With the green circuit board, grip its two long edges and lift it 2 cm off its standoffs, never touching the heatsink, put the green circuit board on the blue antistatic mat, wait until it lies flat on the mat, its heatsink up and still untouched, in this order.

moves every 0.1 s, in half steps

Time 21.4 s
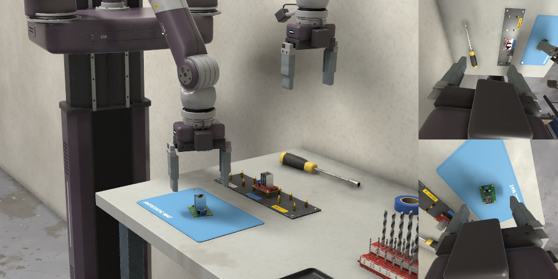C517 R496616569501600500403501474094e464508600 L554575606499600501411500454094e527467646

R496414503
R498434500
R498458500
R498480500
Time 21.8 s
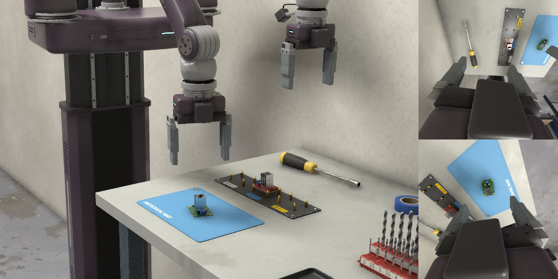C517 R496604569501600500403501474094e462496602 L554575606500600501411500454094e527467646

hold
hold
hold
hold
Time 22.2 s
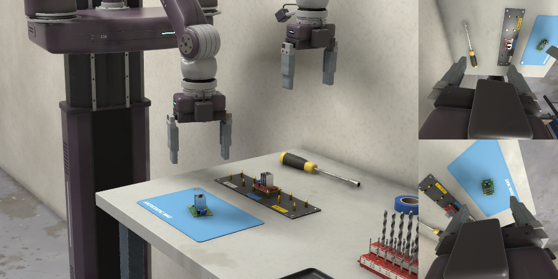C517 R496604569501600500403501474094e462496602 L554575606500600501411500454094e527467646

hold
hold
hold
hold
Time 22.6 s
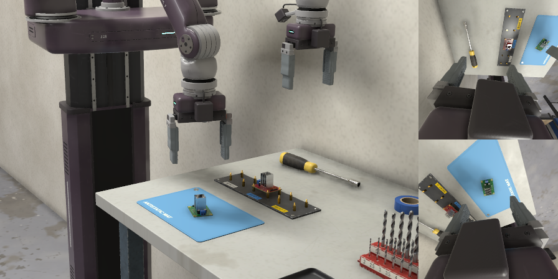C517 R496604569501600500403501474094e462496602 L554575606500600501411500454094e527467646

hold
hold
hold
hold
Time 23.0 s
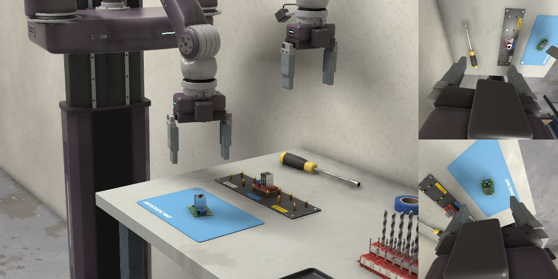C517 R496604569501600500403501474094e462496602 L554575606500600501411500454094e527467646

hold
hold
hold
hold
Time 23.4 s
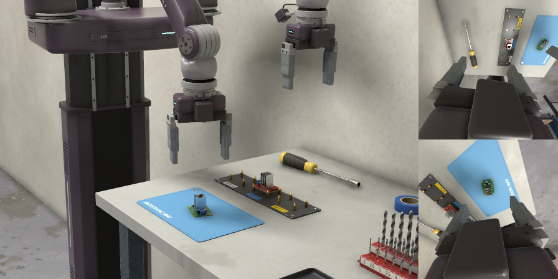C517 R496604569501600500403501474094e462496602 L554575606500600501411500454094e527467646

hold
hold
hold
hold
